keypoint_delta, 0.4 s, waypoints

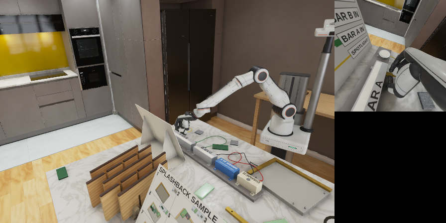R 57 762 1332, -30 94 -13, -50 -4 87, 5, tips 22 47 154, 26 83 157, 9 64 89, -14 61 79, -31 59 72. Base. Camera 795, -2 40 92, 100 4 0

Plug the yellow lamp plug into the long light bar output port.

R540450530513501478487499522t500483503i498519501m500498514r500497511l501497508 B500500500
